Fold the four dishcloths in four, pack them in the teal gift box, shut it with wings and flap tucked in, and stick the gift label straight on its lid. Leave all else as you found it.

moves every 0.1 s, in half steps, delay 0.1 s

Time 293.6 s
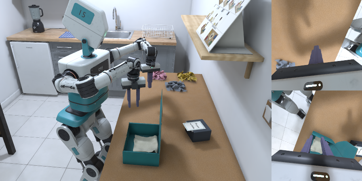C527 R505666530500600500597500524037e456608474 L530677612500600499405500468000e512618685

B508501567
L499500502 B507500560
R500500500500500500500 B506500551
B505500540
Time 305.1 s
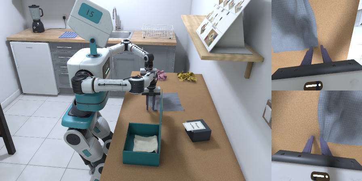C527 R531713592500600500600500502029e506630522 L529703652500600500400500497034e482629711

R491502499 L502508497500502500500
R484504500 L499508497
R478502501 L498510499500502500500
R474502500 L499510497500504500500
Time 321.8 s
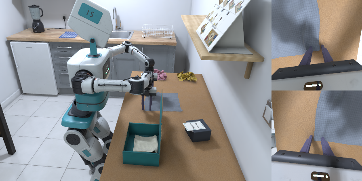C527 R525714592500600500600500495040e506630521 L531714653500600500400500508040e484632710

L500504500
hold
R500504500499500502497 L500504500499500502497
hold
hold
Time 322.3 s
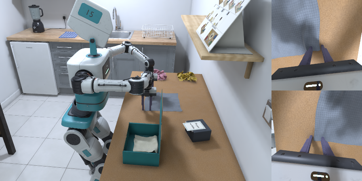C527 R525714592501600500600499495040e506630521 L531714653501600500400501508040e484632710

R500504500502500501493 L498504499502500501496
L498504499
hold
hold
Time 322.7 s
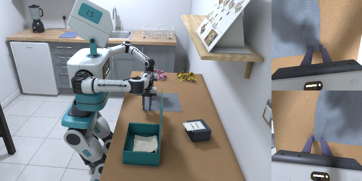C527 R525714592501600500600499495034e506630521 L532714653501600501400501508034e484632710

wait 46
R498504499499498502497 L497504501499500502496
hold
hold
hold
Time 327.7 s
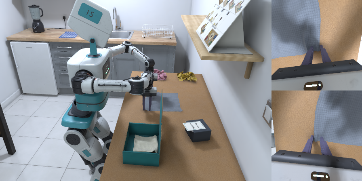C527 R525714592501600500600499496031e506630521 L532714653501600500400501508030e484632710

R497504501499500502496 L498504499499500502497
hold
hold
R497504501502500501500
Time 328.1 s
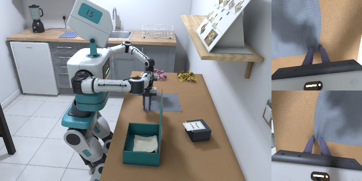C527 R525714592501600499600499495027e506630521 L532714653501600500400501508027e484632710

hold
hold
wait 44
R497504501499500502497 L497504501501502503496
hold
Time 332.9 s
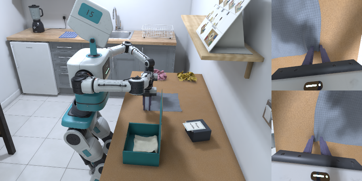C527 R525714592501600500600499495027e506630521 L532714653501600500400501508027e484632710

L497504501500500500500
hold
R497504501501500503497
hold
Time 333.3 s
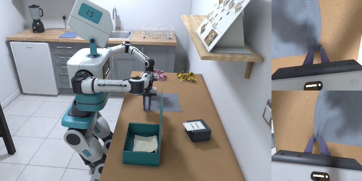C527 R525714592501600500600499495024e506630521 L531714653501600500400501508023e484632710

hold
R496506500500500500497 L497504501501500503497
hold
L498504499499500502497
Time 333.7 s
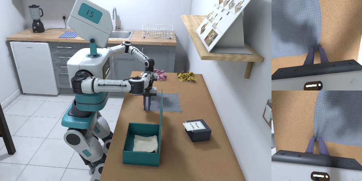C527 R525714592501600500600499495019e506630521 L531714653501600500400501508021e484632710

R498504499
hold
hold
R498504499501500503497 L497504501501500503497
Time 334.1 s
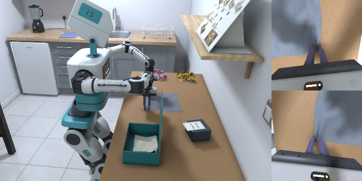C527 R525714592501600500600499495019e506630521 L532714653501600500400501508018e484632710

R498504499499500502508 L497504501501500503509
hold
L497504501500500500500
hold
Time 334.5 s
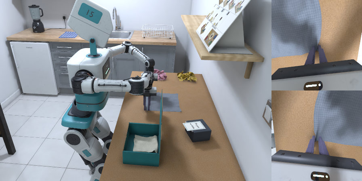C527 R525714592501600500600499495017e506630521 L532714653500600500400500508015e484632710

R498504499501498503497 L498504499499500502497
hold
R498506499500500500500
hold
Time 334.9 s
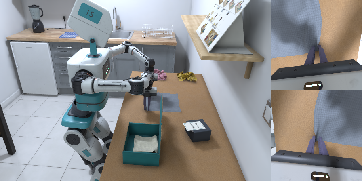C527 R525714592500600500600500495014e506630521 L531714653500600500400500508017e484632710

hold
R497504501499500502497
hold
hold
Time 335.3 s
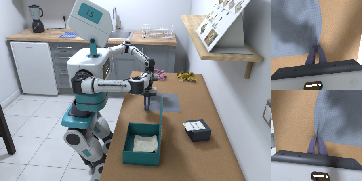C527 R525714592501600500600499495012e506630521 L531714653500600500400500508014e484632710

hold
hold
hold
R497504498501500503503
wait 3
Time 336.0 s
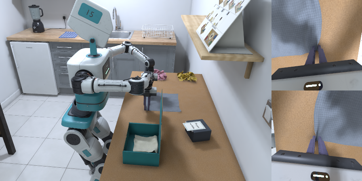C527 R525714592500600500600500495015e506630521 L531714653500600500400500508014e484632710

R500506500500500500497
hold
R500504500500500500496
R500504500499500502509
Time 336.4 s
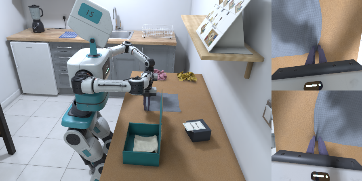C527 R525714592501600500600499495011e506630521 L531714653500600500400500508014e484632710

hold
hold
hold
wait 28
R498506499500500500497 L497504501500500500496
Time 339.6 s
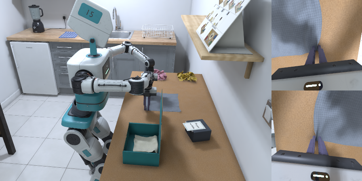C527 R525714592500600500600500495014e506630521 L531714653500600500400500508014e484632710

hold
hold
L498504499501500503500
hold
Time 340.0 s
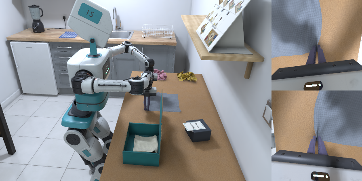C527 R525714592501600500600499495011e506630521 L531714653501600500400501508010e484632710

hold
R498504499
R498504499499500502497 L497504501500500500497
hold
hold
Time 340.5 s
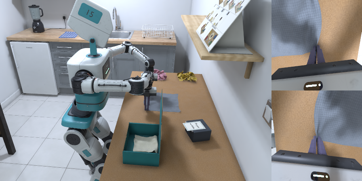C527 R525714592501600500600499495007e506630521 L531714653501600500400501508005e484632710

L500504500
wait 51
L500502500
hold
L500502500499500502495
hold
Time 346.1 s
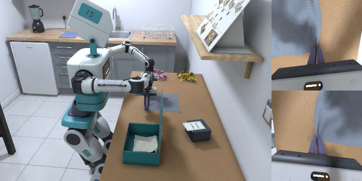C527 R525714592500600500600500495007e506630521 L531714653501600500400501508005e484632710

hold
hold
hold
hold
R501494498502506501500 L503494499500502500500
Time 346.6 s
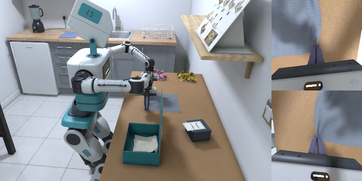C527 R525714592500600500600500495007e506630521 L531714653500600500400500508003e484632710

R503484499502512501500 L504484498500506500500
R504472498500508500495 L504470498
R504464498 L502462497
R502458497e498470499 L503460495
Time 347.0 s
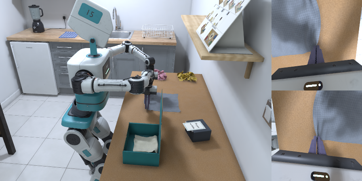C527 R525709592500600500599500490006e506629520 L532709652500600500401500511003e484631710

R502456497e498476499 L501458494e504482498
R499454494e497472493 L497454493
R493452493 L493450493
R489446491 L488446493
